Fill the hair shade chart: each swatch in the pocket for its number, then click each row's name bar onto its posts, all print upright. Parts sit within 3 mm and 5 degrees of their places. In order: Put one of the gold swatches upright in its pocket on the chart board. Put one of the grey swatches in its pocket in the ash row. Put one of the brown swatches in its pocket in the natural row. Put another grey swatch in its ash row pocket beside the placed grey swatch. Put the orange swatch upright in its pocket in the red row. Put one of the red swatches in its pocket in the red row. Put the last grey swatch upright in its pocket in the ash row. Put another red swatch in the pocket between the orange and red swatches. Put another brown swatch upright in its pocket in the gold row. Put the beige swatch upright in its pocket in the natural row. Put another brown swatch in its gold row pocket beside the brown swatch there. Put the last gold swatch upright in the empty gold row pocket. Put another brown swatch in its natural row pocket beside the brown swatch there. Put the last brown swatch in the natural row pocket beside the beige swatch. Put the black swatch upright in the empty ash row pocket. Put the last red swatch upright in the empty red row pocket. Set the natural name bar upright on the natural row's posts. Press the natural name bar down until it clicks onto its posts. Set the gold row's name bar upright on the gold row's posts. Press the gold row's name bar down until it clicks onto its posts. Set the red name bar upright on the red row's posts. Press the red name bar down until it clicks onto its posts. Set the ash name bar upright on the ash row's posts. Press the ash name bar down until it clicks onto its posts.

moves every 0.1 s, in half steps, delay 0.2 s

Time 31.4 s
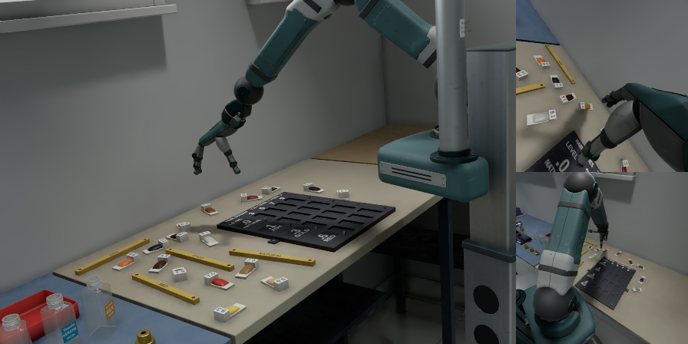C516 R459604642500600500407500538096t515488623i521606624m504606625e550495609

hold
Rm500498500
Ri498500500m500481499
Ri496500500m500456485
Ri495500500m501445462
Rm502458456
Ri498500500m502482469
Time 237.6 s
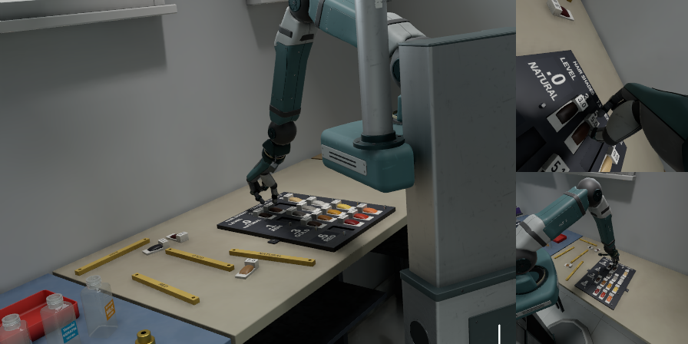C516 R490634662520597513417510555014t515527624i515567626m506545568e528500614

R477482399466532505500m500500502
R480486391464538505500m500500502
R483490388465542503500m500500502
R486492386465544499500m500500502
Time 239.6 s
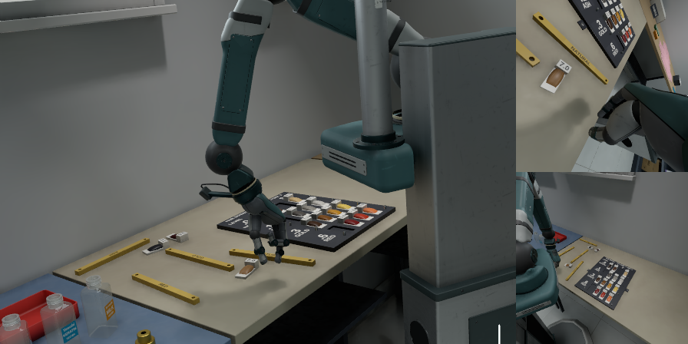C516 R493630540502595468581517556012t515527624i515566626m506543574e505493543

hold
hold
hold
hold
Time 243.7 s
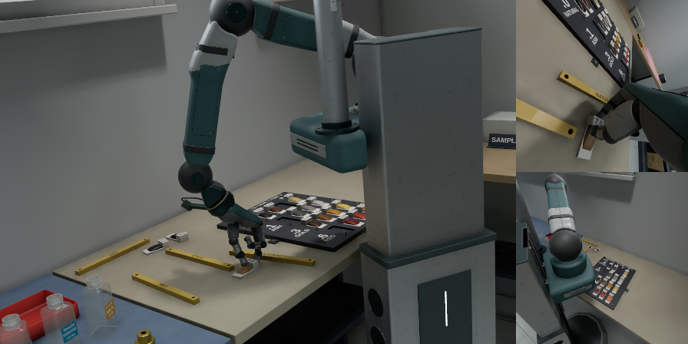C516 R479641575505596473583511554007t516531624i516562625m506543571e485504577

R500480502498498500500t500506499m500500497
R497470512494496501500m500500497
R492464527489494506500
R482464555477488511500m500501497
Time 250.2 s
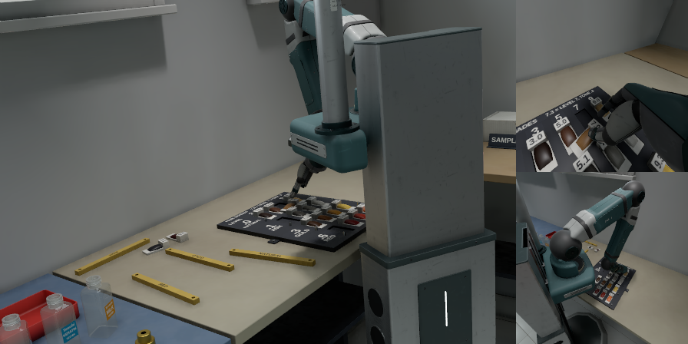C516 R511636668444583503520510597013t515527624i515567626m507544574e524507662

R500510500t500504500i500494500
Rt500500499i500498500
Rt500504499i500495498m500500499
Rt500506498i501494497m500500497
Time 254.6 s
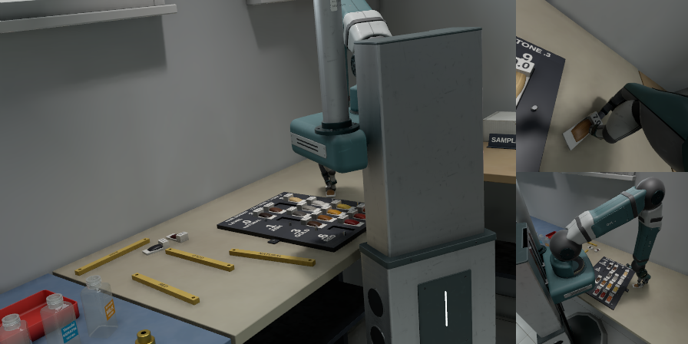C516 R540641701517598496462511592007t516531624i515561625m507544564e548499666

R497504497512466482500t498506498m500501500
R497502495511472486500
R497492495506484491500
R498482498t500506499i501495499
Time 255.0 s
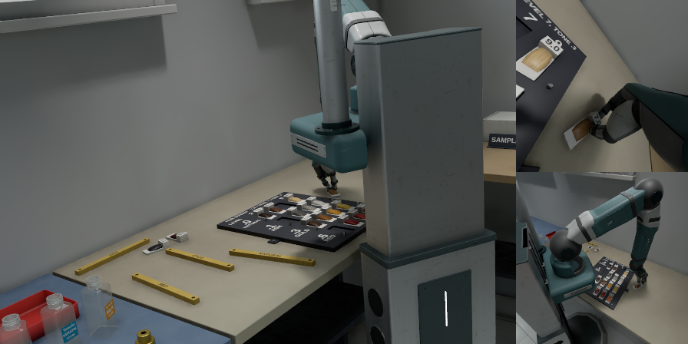C516 R540641701529595508443511581007t515531624i515561625m507544564e546500666

R493470496500498500500t501504499i501497499m500500502
R482464490498494500500
R460462477496488499500m499499503
R436464464494482499500
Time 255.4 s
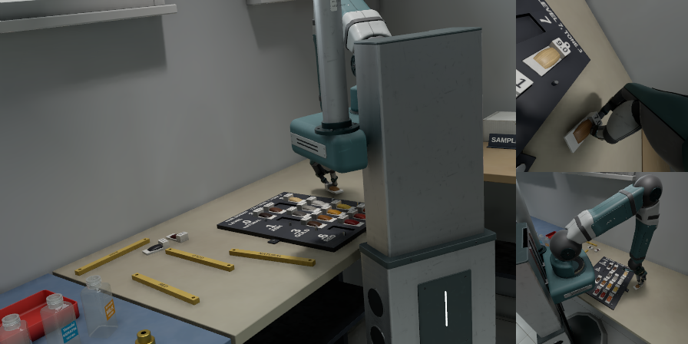C516 R539637700531595511438511578007t514531624i516562625m507545565e545494662

R418470454495474497500
R408482443493470496500
R402494440491468496500
R400502442491468496500t501505499i500495499
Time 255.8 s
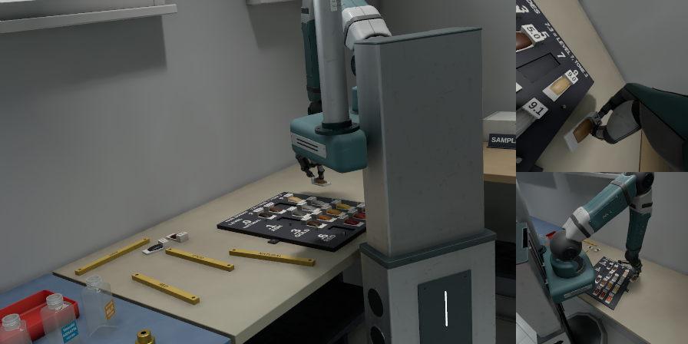C516 R522629690531594513425516564007t514531624i516562625m506544567e535487654

R409510446493472496500
R422520453495476497500t501506499i500494499m500500499
R446524468497482497500m500501498
R465524480498490500500
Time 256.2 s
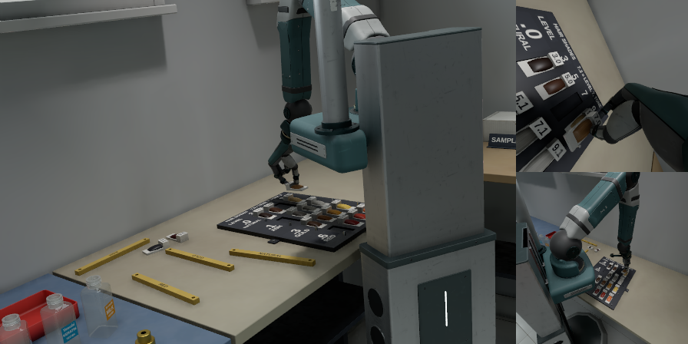C516 R503631679531594514414522546006t515531624i515562625m506544567e523488648

R482518488498496500500
R493508494t501504499i501496499m500500501
hold
Rm500499502
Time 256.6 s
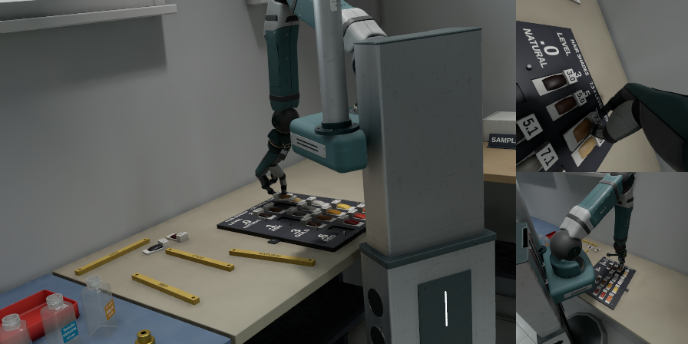C516 R499635677532594515412523541007t515531624i515562626m506545565e519491648

Rt500504499
hold
R500502500502498500500
R502510500511492504500
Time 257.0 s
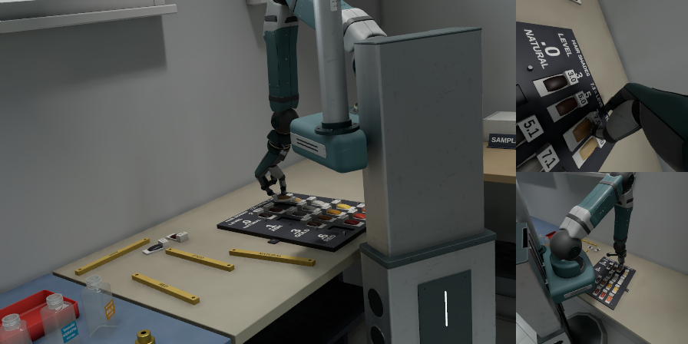C516 R498635676531594515412523541006t515531624i516562626m506543567e518491648

R502518500517488506500
R502518500514492503500
R500514500
R500506500498500500500
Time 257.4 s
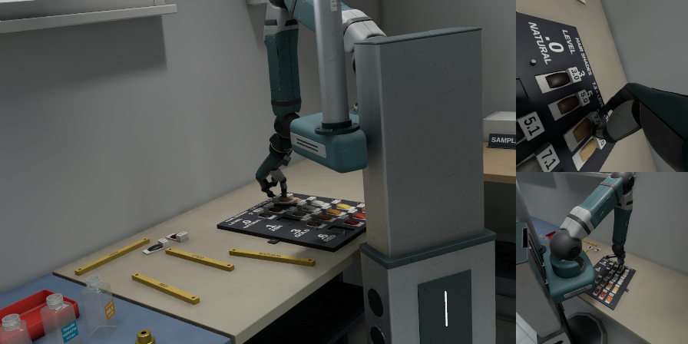C516 R499638677528593525409517537006t515531624i516562626m506543567e517495650

R498502500495502497500
R495504503496502499500
R495504503503500503500
R498502500510500508500
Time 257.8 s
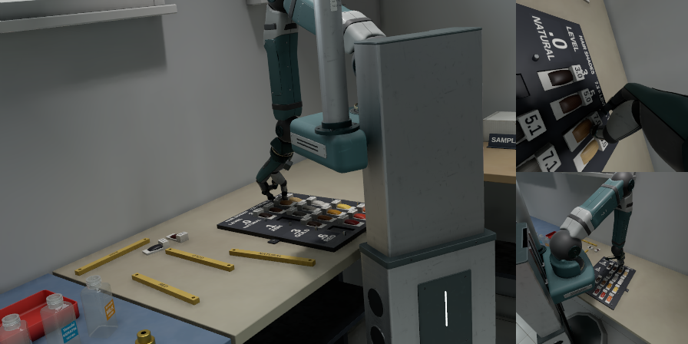C516 R498639677529593523409519538007t515530624i516561625m506543567e516496650

R501502496514502511500t501507498
R497502493504506511500
R494502490494512507500t502508498i500496499m500501499
R495502493495508505500t503508498i500495498m500501498
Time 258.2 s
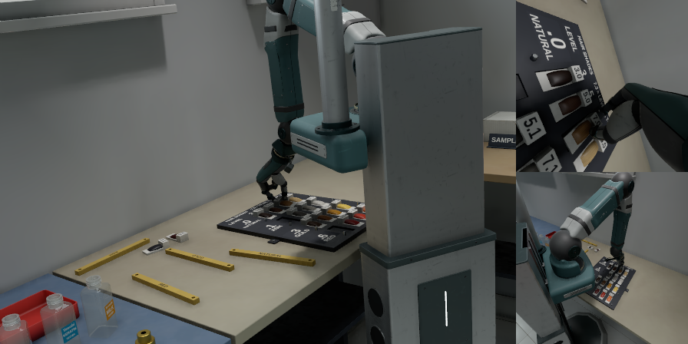C516 R498639676523593528409510540007t514530624i516561625m506543567e516497651

R499504496503500505500
R502506498510494502500t505508499
R504508501514492501500m500500499
R504506501
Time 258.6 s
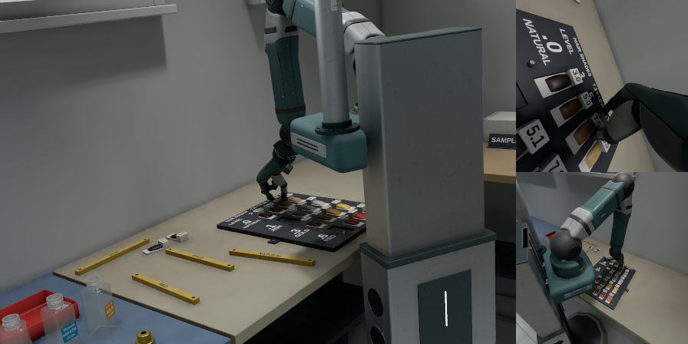C516 R498639676521593529409507542007t513531624i515561625m506544565e515499651

R502502498504498501500
hold
R498504500
R500500500
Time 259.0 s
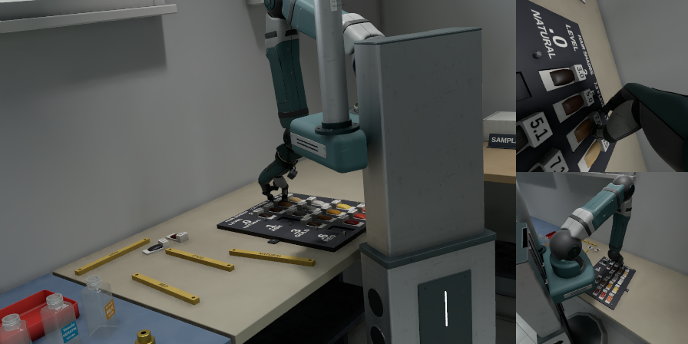C516 R499640676520592534408505540006t514532624i515562625m506544565e515500652

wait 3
Rt502505498i501495499
Rt501502500i500498500
R498504500t500499500i500501500
Rt500497500i500503500
Rt501497500
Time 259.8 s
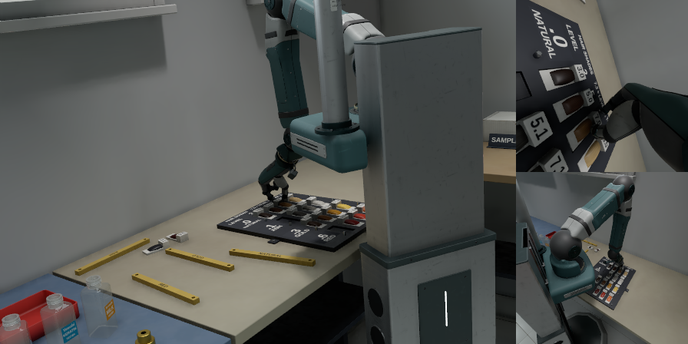C516 R498640676520592534408505540007t515531624i515563625m506544565e515500652

Rt501498500
R500500500
R500488500t501499500
R500476498t501497500i500503500
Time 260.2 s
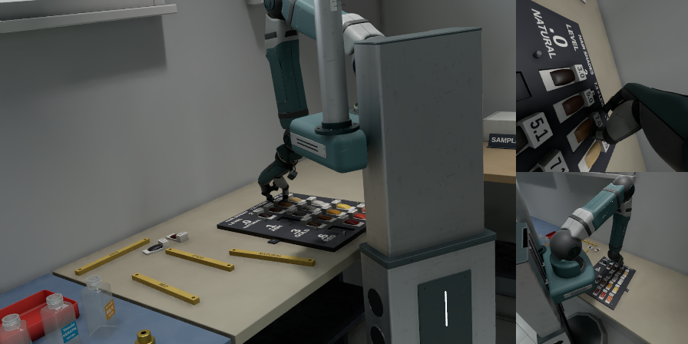C516 R498640676520592534408505540011t515529624i516565625m506544565e515500652

R490470492500496500500m500500502
R475474482502492502500m500501504
R451480469503486505500m500500505
R432484457505480505500
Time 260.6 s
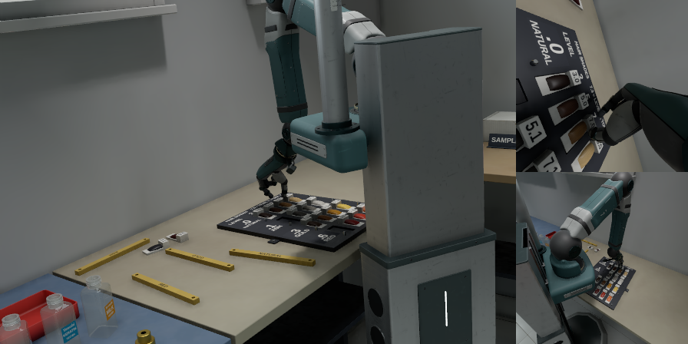C516 R494634674517592535407504536015t515526624i516568625m506545567e515495648

R416486445505476507500m500500502
R403490436506474510500m500500502
R398494433506472510500m500500502
R398498431504472509500m500500502
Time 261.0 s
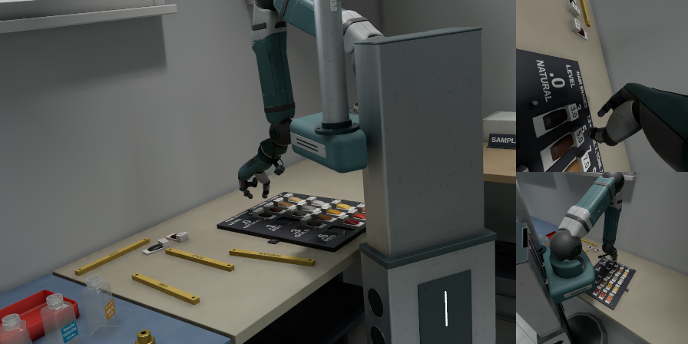C516 R478631664507591541402498520015t515526624i516568625m506544570e506494638

R399500429502474511500m500500502
R399502427502476511500m500500502
R401504427502476509500
R402504424502476509500m500500502
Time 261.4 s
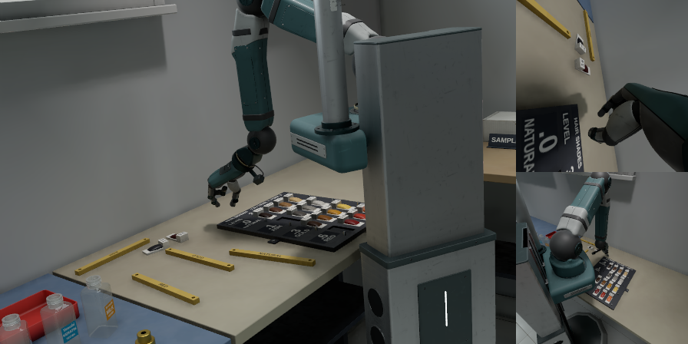C516 R453631648490590543400490498015t515526624i516568625m506544573e496497626

R404506422502478511500
R407508420500478510500
R418510425500482508500
R429510431501484506500
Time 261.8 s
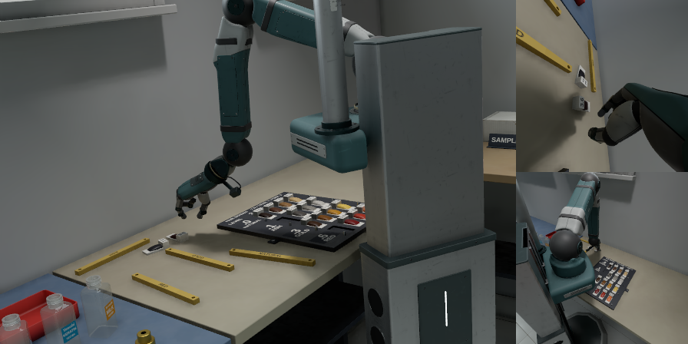C516 R434632634479588542403485484015t515526624i516568625m506544574e488502615

R446512445499488504500
R463512461499492504500
R482510478
R494506490500498502500
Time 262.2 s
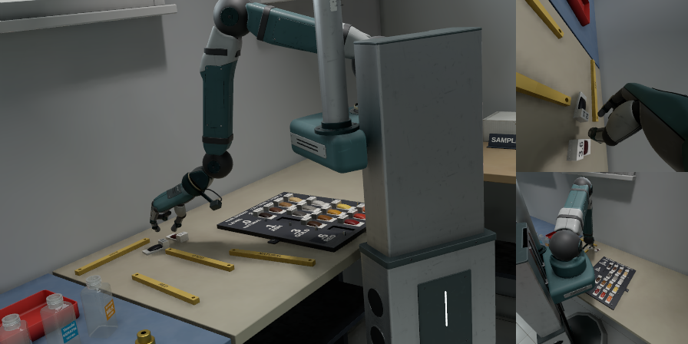C516 R422635622472588540405482474015t515526624i516568625m506544574e484507608

R499504496
hold
hold
hold
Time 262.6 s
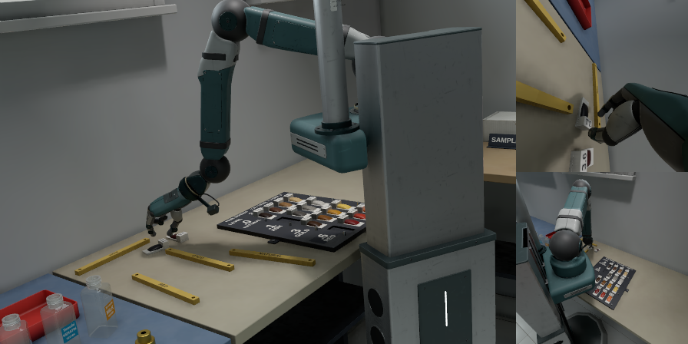C516 R421636621471587539405481474015t515526624i516568625m506544574e483508607

R500512500
R500522498t500505500i500496500
R498524500
R500520500i500496500
Rt500504500i500496500
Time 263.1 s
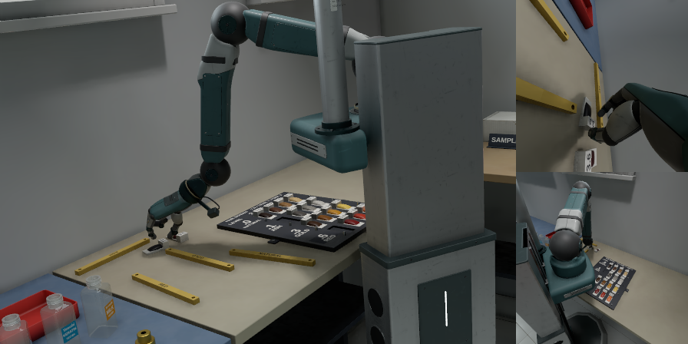C516 R420639621471587539405481474012t515528624i516566625m506544574e482512607

Rt500504500i500498500
Rt500500499
Rt500504498i500495498m500499498
Rt501505498i501493498m500500497
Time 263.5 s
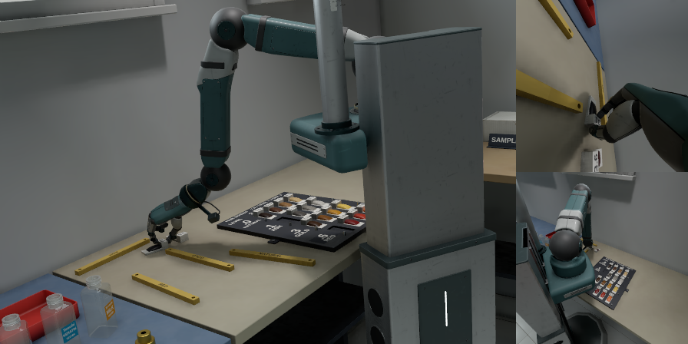C516 R420641621471587539406481474007t515531624i516564626m506544574e482513607

Rm500500497
R500500500498502500500m500500497
R500500502490508498500m500500497
R500500502480514496500m500500497
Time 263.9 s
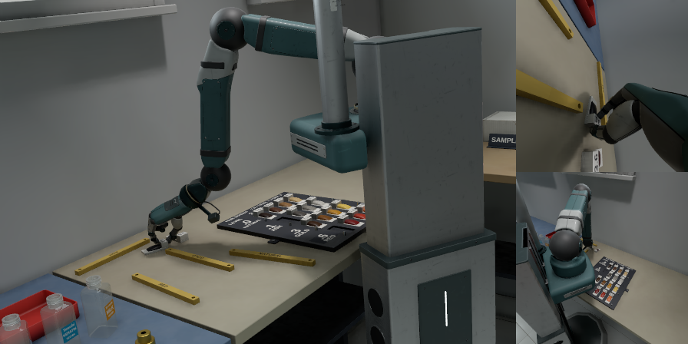C516 R420641621471587539405481474006t516531624i516562625m506544571e482513607

R499500504473522494500m500500497
R499500506466528495500
R499500506464532498500m500500497
R499500506465534501500
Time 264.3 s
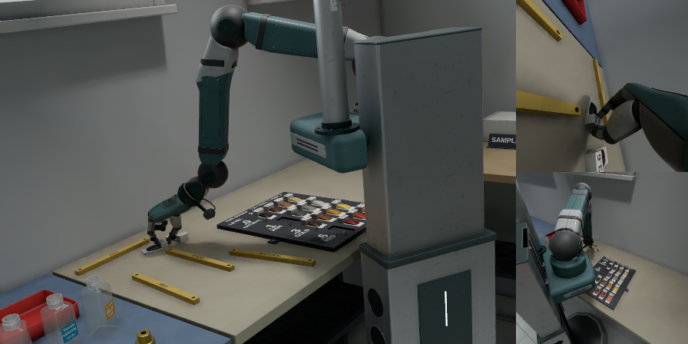C516 R421641621480595525402481493006t515532624i516562625m507544567e483511608

R499500506467534503500
R501502506466534507500
R503502505467534509500
R503502505467534511500
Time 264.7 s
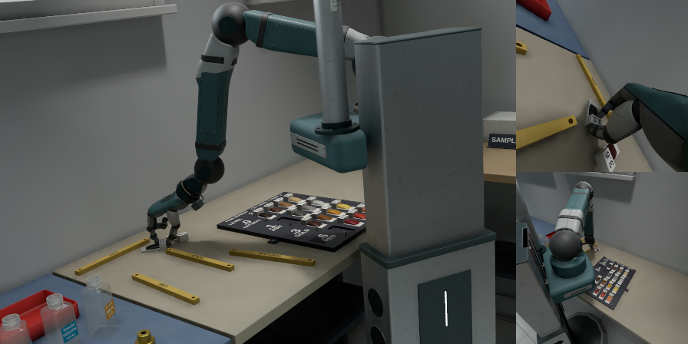C516 R420641621481598503405481524006t515532624i516562625m507544565e483511610

R503502505468532514500
R505502505470532516500
R505504505472528516500
R503502503478522516500
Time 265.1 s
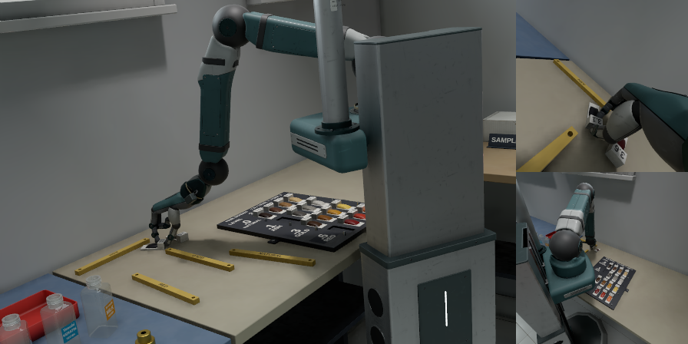C516 R421641621470594485416481551006t515532624i516562625m507544565e483513612

R502492500488512510500
R502480500
R505468505505496495500
R514460509511492486500
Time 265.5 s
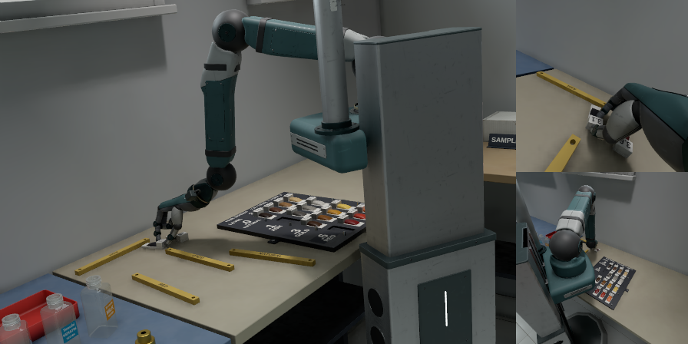C516 R421639621461590479424481562006t516532624i516562625m507544565e483513613

R527456516520482474500
R542458523527470459500
R551462527531458449500
R559470529530450445500
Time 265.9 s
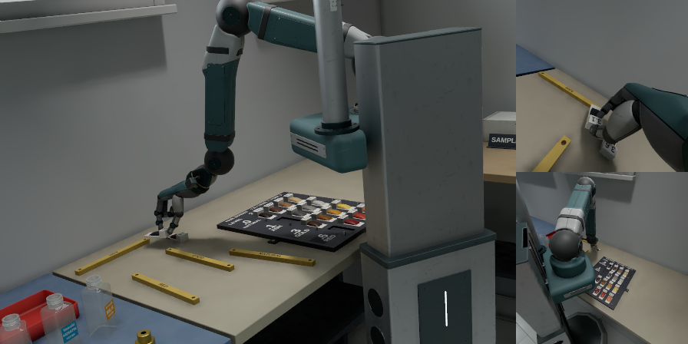C516 R427631625482598489413489548006t516531624i516562625m507544565e489499613

R561478530526444444500
R560484527522440445500
R560488525516436446500
R563490522509434449500
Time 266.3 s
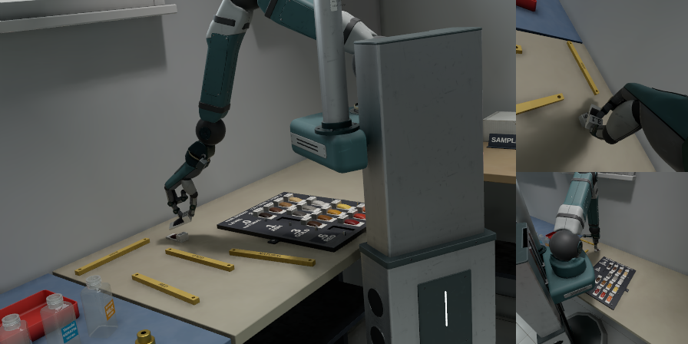C516 R442626632522597510403521510006t516531624i516562625m507544565e496489615

R563494520502432451500
R561498519496432452500
R562500517489432455500
R564502516485430458500
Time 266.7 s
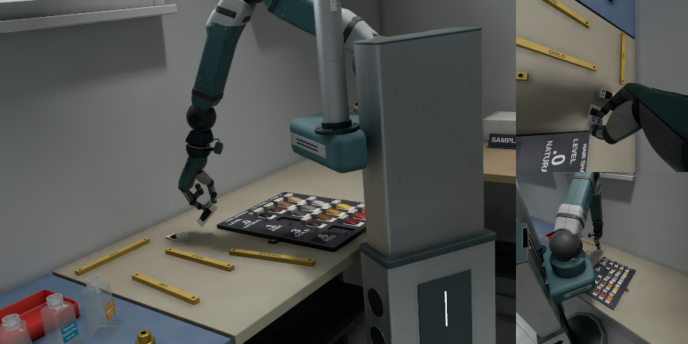C516 R457624637545584531423554466006t516531624i516562625m507544565e497489617

R565502514478430460500
R563504512471432463500
R561506509464432466500
R561506509458436468500
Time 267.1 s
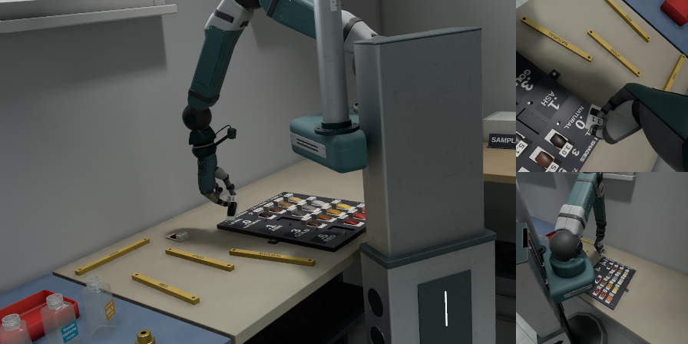C516 R469624640549576543463562431006t516531624i516562625m507544565e496493621

R561508509453440471500
R560510507446442474500
R560514507441446479500
R556518506438454483500
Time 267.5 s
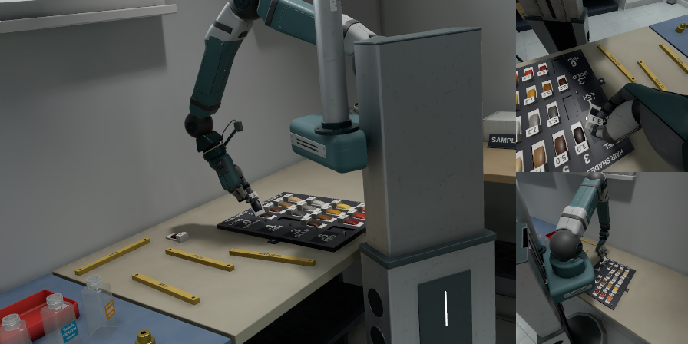C516 R483625643545580540515537408006t516531624i516562625m507544565e494501627

R550524507439462487500
R540530505444470492500
R528532502460480495500
R516530499476490499500
